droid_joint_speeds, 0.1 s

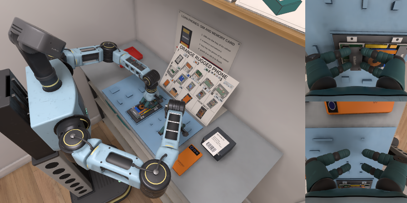R joints 86 54 -92 106 -93 85 40, 466 -223 73, 0 0 -100, -98 -20 0, 22, tips 19 -19 109, 19 19 109, -19 19 109, -19 -20 109. L joints 77 17 -88 87 -102 89 -98, 467 15 38, 0 1 -100, -98 -22 0, 17, tips 19 16 109, 19 -17 109, -19 -17 109, -19 16 109. Torso joints 646. Base. Camera 175 -588 900, 28 56 -78, 90 -44 1

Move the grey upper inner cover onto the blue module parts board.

[0.00, 0.00, 0.00, 0.00, 0.00, 0.00, 0.00, 0.80, 0.000, 0.000, 0.000, 0.000, 0.000, 0.000, 0.000, 0.000, 0.000, 0.000, 0.000, 0.000, 0.00, 0.00, 0.00, 0.00, 0.00, 0.00, 0.00, 0.98, 0.000, 0.000, 0.000, 0.000, 0.000, 0.000, 0.000, 0.000, 0.000, 0.000, 0.000, 0.000, 0.000, 0.000, 0.000, 0.00]
